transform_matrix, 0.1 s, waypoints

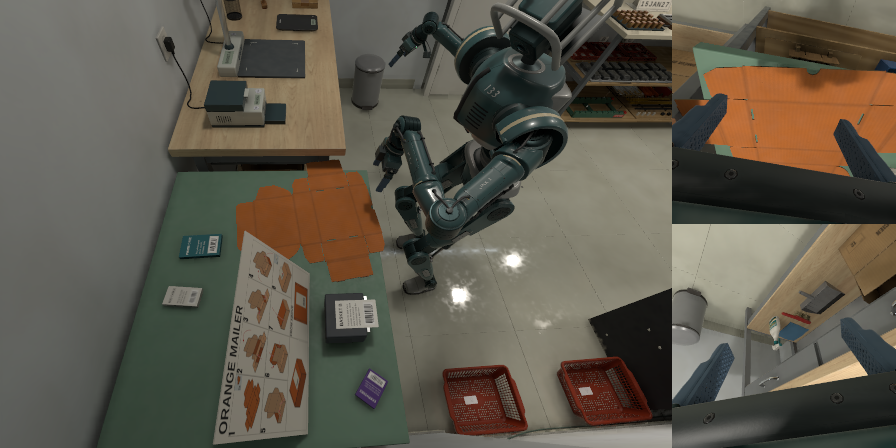R 251 -570 160, 38 -32 -87, 64 77 -1, 110. L 398 128 131, 24 1 -97, 0 100 1, 110. Base. Camera 587 830 901, -5 -54 -84, -100 1 5
right matrix: -0.674 0.636 0.377 0.251 0.549 0.772 -0.322 -0.570 -0.495 -0.010 -0.869 0.160; gripper: 0.110
left matrix: -0.971 0.000 0.241 0.398 0.002 1.000 0.008 0.128 -0.241 0.008 -0.971 0.131; gripper: 0.110
base: 0.000 0.000 0.000

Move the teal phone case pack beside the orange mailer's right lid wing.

right matrix: -0.674 0.636 0.376 0.252 0.548 0.772 -0.322 -0.569 -0.495 -0.011 -0.869 0.160
left matrix: -0.970 -0.002 0.243 0.399 -0.002 1.000 0.002 0.128 -0.243 0.001 -0.970 0.130
base: 0.013 0.023 0.091
